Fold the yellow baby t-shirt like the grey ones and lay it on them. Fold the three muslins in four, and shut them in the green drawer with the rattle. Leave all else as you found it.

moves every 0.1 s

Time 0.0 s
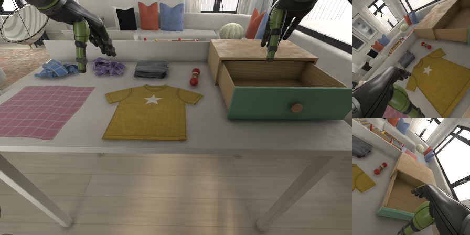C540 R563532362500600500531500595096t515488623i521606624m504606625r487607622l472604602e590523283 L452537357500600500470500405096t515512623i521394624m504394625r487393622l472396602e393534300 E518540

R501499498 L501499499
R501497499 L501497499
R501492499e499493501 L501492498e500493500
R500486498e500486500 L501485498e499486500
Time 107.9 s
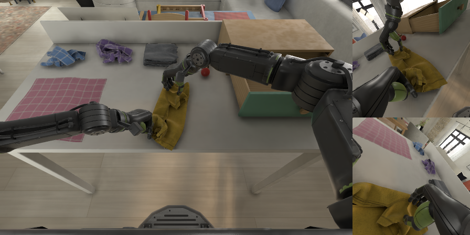C554 R500618374500600500418500557035t515522624i521571626m504572625r488572622l472574609e578556313 L480625326524597489457500410000t508443619i520468617m506453563r490457556l478458550e386571281 E500554

R496515500
R498512499
R499504499
hold
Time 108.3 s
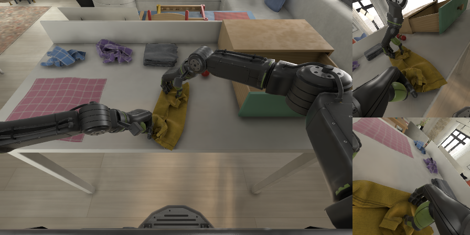C554 R499622374500600501418500557035t515522624i521571626m504572625r488572622l472574609e576560314 L480625326524597489457500410000t508443619i520468617m506453563r490457556l478458550e386571281 E500554

hold
R501500499i500501500
hold
R501501499
hold
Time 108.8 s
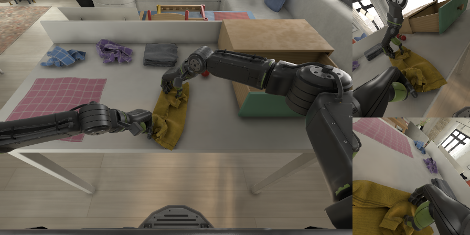C554 R499623374500600501418500557035t515522624i521572625m504572625r488572622l472574609e576560314 L480625326524597489457500410000t508443619i520468617m506453563r490457556l478458550e386571281 E500554

hold
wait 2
R500501501
R500501504
R500501506
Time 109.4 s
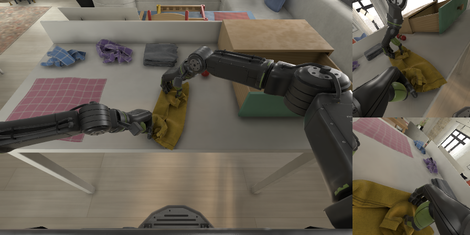C554 R499623375500600501418500557035t515522624i521571625m504572625r488572622l472574609e575560314 L479625326524597489457500410000t508443619i520468617m506453563r490457556l478458550e386571282 E500554

R500501508
R500501508m500500501
R500501509 Li505521482
R500501509i500502500
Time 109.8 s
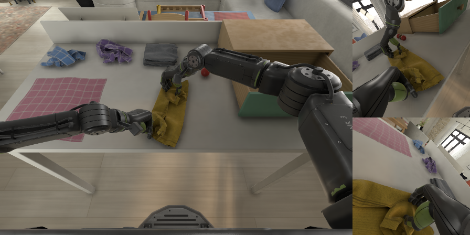C554 R498623379500600501418500557035t515522624i521571625m504571625r488572622l472574609e572561315 L480625326524597489457500410000t508443619i520468617m506453563r490457556l478458550e386571282 E500554

R500501508
R500501508m500501500
R500501508
R500501506m499502500
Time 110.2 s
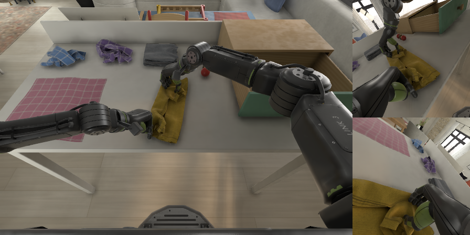C554 R498623383500600501418500557035t515522624i521572625m504571625r488572622l472574609e568562315 L480625326524597489457500410000t508443619i520468617m506453563r490457556l478458550e386571282 E500554

R501501504
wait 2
Rm500501500
hold
Ri501502501
Rt499501500m501500501 L500499498
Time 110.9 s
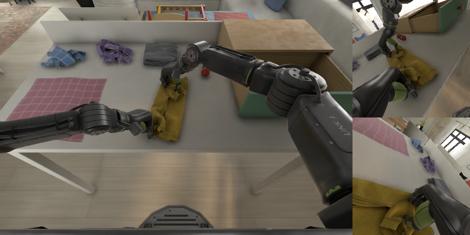C554 R498623384500600501418500557036t515522624i521572625m504572625r488572622l472574609e567562315 L480625326524597489457500410000t508443619i520468617m506453563r490457556l478458550e386571282 E500554

Ri500502501 L499498496
L498498495
L497498494
L497498493
